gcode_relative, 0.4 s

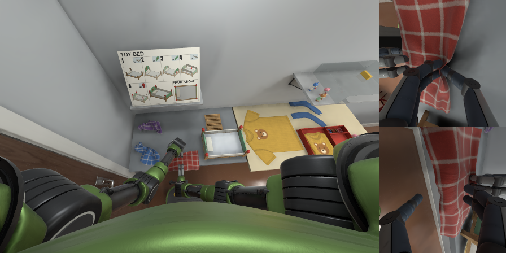R 296 49 -13, 82 1 -58, 58 0 82, 80, tips 0 -49 146, 12 48 147, -12 48 146. L 412 51 21, -26 0 -97, 97 0 -26, 0, tips 0 5 146, 12 -9 147, -12 -9 147. Base. Camera 96 -3 1063, 47 -3 -88, -6 -100 0

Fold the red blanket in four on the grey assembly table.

T1 G91 G1 X13.4 Y-0.3 Z1.8 A0.0 B0.0 C0.0 S80.0
T2 G91 G1 X9.4 Y-0.7 Z5.5 A0.0 B0.0 C0.0 S0.6
